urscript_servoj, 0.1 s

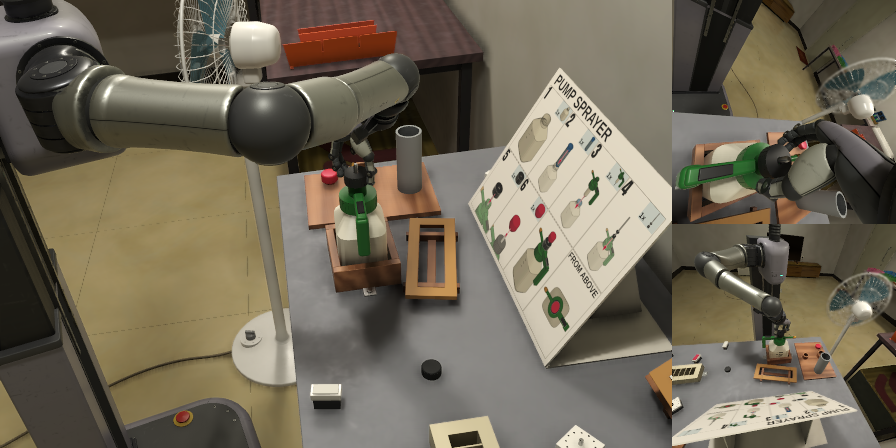R joints 95 48 73 92 -55 -69 -83, 461 -113 192, 4 -9 -100, -43 90 -10, 49, tips 13 8 105, 20 70 105, 5 70 105, -8 34 55. Torso joints 844. Base. Camera 131 -1023 796, 24 77 -59, 93 -35 -8
servoj([1.6551, 0.8439, 1.2692, 1.6025, -0.9607, -1.2069, -1.4401])
rq_move(100)
set_thumb([0.013, 0.008, 0.105])
set_index([0.020, 0.070, 0.105])
set_middle([0.005, 0.070, 0.105])
set_ring([-0.008, 0.034, 0.055])
set_torso([0.844])
set_base([0.000, 0.000, 0.0000])

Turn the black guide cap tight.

servoj([1.6065, 0.7049, 1.3165, 1.4494, -0.9678, -1.4821, -1.8538])
rq_move(99)
set_thumb([0.013, 0.009, 0.105])
set_torso([0.848])
